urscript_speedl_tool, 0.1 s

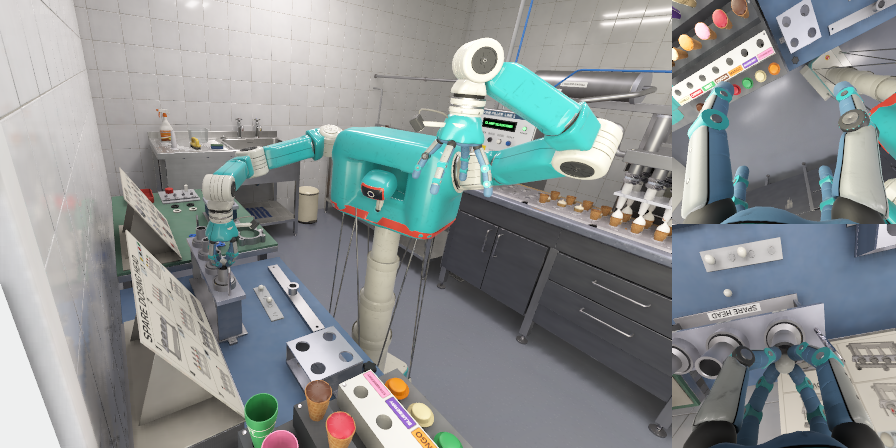R -276 490 825, 0 100 -1, -40 0 -91, 16, tips 0 -14 123, 15 0 123, 0 16 122, -15 0 123. L 239 164 639, 0 100 0, -78 0 63, 126, tips 0 73 123, 73 0 123, 0 -73 123, -73 0 123. Base. Camera 736, 3 39 92, 100 -8 0

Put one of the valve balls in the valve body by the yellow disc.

speedl(in_tool([0.000, -0.004, 0.005, 0.00, 0.00, 0.00]), a=5) # right
rq_move(252) # right
set_thumb([0.000, 0.000, 0.000]) # right
set_index([0.000, 0.000, 0.000]) # right
set_middle([0.000, 0.000, 0.000]) # right
set_ring([0.000, 0.000, 0.000]) # right
speedl(in_tool([0.000, 0.000, 0.000, 0.00, 0.00, 0.00]), a=5) # left
rq_move(0) # left
set_thumb([0.000, 0.000, 0.000]) # left
set_index([0.000, 0.000, 0.000]) # left
set_middle([0.000, 0.000, 0.000]) # left
set_ring([0.000, 0.000, 0.000]) # left
set_base([0.000, 0.000, 0.00])
